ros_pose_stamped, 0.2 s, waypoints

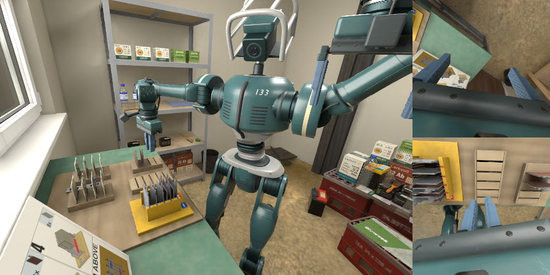R 343 -276 1040, 0 -1 -100, -15 -99 1, 15. L 372 309 1306, 0 0 -100, 0 100 0, 110. Base. Camera 755 288 1350, -76 -54 -36, -59 80 5
right_pose: {position: {x: 0.3429, y: -0.2764, z: 1.0395}, orientation: {x: 0.997, y: -0.076, z: 0.000, w: 0.007}}
right_gripper: {position: 0.0155}
left_pose: {position: {x: 0.3721, y: 0.3091, z: 1.3061}, orientation: {x: -0.001, y: 1.000, z: 0.000, w: 0.000}}
left_gripper: {position: 0.1100}
base: {forward: 0.0000, left: 0.0000, turn_left: 0.000}

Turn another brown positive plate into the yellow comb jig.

right_pose: {position: {x: 0.3304, y: -0.3068, z: 1.0395}, orientation: {x: 0.957, y: -0.290, z: -0.004, w: 0.012}}
left_pose: {position: {x: 0.3720, y: 0.3090, z: 1.3062}, orientation: {x: -0.001, y: 1.000, z: 0.000, w: 0.000}}
base: {forward: -0.0002, left: -0.0001, turn_left: 0.000}
